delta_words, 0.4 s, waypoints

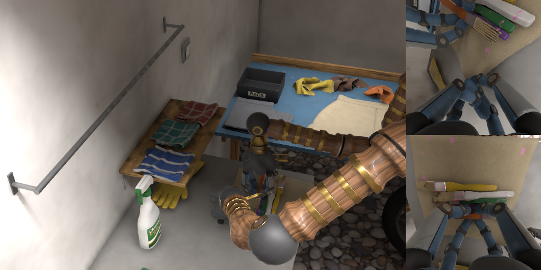R 192 1240 1362, 7 100 -3, -87 5 -49, 23, tips 0 -21 178, 20 -3 178, -3 22 177, -22 3 178. L 66 1256 1280, -4 75 66, 89 32 -32, 0, tips 0 5 175, -25 0 113, -1 -12 179, 15 0 152. Base. Camera 2206, -1 59 81, 100 1 0

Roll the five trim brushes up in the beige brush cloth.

R right 10 near 6 tipnear 1 ccw 1 tipright 2 close 15t500507496i490503495m503489495r511497495 L right 0t500498498i499500500m501508495r503500498 B500500500
